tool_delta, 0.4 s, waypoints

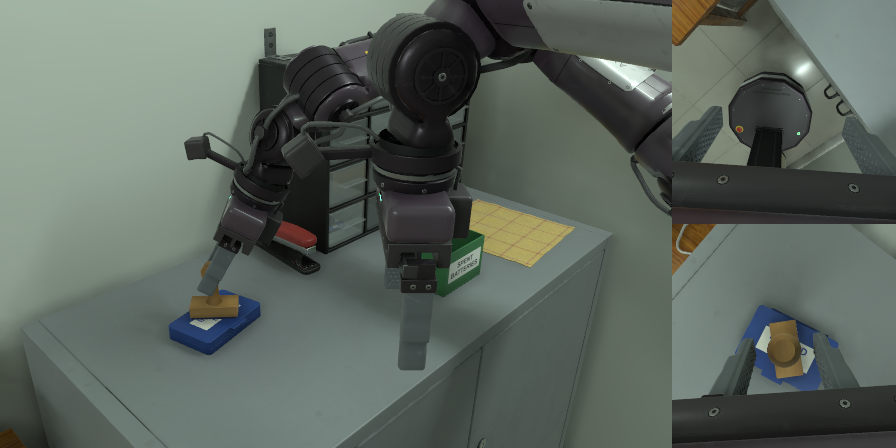R -153 398 689, -47 88 -1, -2 0 100, 52. L 63 291 442, 0 100 0, -2 0 100, 110. Camera 482, 1 43 90, 100 -2 0

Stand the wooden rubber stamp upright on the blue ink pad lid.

R505500439500500500510 L499500500500500500500
